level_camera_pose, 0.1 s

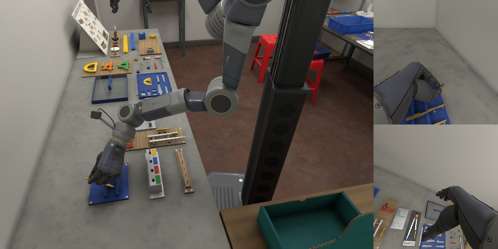R -181 231 907, 0 100 0, -100 0 7, 96, tips 15 -12 123, 21 106 124, 4 106 125, -13 107 122, -28 104 102. L -298 641 532, -64 76 -13, -19 0 98, 0, tips 15 -37 124, 17 -53 126, 6 -43 71, -10 -41 64, -21 -40 57. Base. Camera 700, 0 62 78, 100 0 0
R455558477500600500400500507096t500500500i500500500m500500500r500500500l500500500 L426660383436576487481500598000t500500500i500500500m500500500r500500500l500500500 B500500500

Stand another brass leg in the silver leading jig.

L429656384444582489481500598000t500498499i500503499
